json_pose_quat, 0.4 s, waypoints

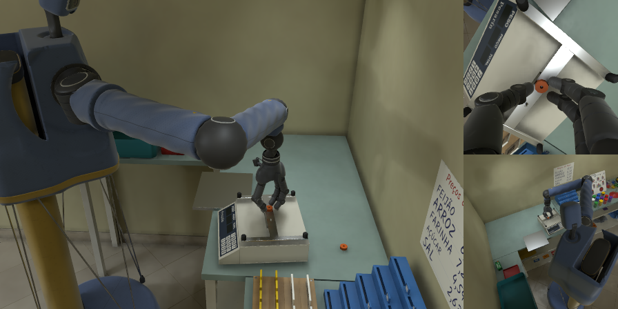R 603 -484 132, 0 0 -100, 99 13 0, 24, tips 0 -24 177, 15 23 178, -15 23 178. Base. Camera -79 -1553 1048, 39 78 -49, 89 -45 -1
{"arm": {"position": [0.603, -0.484, 0.132], "rotation": [0.001, 0.659, 0.752, 0.000], "gripper": 0.024, "thumb": [0.000, -0.024, 0.177], "index": [0.015, 0.023, 0.178], "middle": [-0.015, 0.023, 0.178]}, "base": [0.000, 0.000, 0.000]}

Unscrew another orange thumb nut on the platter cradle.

{"arm": {"position": [0.603, -0.482, 0.128], "rotation": [0.001, 0.832, 0.554, 0.001], "gripper": 0.025, "thumb": [0.000, -0.023, 0.177], "middle": [-0.015, 0.022, 0.178]}}
